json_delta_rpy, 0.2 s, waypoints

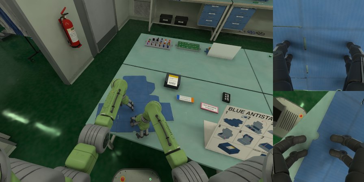R 388 1 839, -7 34 -94, 88 47 11, 48, tips 18 -32 131, 18 32 131, -18 32 131, -18 -33 131. L 549 99 845, 1 0 -100, 1 -100 0, 126, tips 18 73 147, 18 -73 147, -18 -74 147, -18 74 147. Base. Head 0 52. Camera 102 1 1606, 62 0 -78, 0 -100 0

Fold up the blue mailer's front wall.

{"right": {"position": {"x": 0.8, "y": -0.6, "z": -4.5}, "rotation": {"roll": 0.6, "pitch": -0.3, "yaw": -0.1}, "thumb": {"thumb_x": 0.0, "thumb_y": -0.1, "thumb_z": 0.0}, "index": {"index_x": 0.0, "index_y": 0.4, "index_z": -0.1}, "middle": {"middle_x": 0.0, "middle_y": 0.4, "middle_z": -0.1}, "ring": {"ring_x": 0.0, "ring_y": 5.4, "ring_z": 1.4}}, "left": {"position": {"x": -2.7, "y": -0.3, "z": -11.7}, "rotation": {"roll": 0.1, "pitch": 0.9, "yaw": -0.2}, "grip": 0.92, "thumb": {"thumb_x": 0.0, "thumb_y": -0.5, "thumb_z": 0.7}, "index": {"index_x": 0.0, "index_y": 4.0, "index_z": 2.0}, "middle": {"middle_x": 0.0, "middle_y": 9.6, "middle_z": 3.8}, "ring": {"ring_x": 0.0, "ring_y": -6.2, "ring_z": 2.3}}, "base": {"forward": 0.7, "left": 0.1, "turn_left": 0.0}, "head": {"pan": 0.1, "tilt": 0.0}}
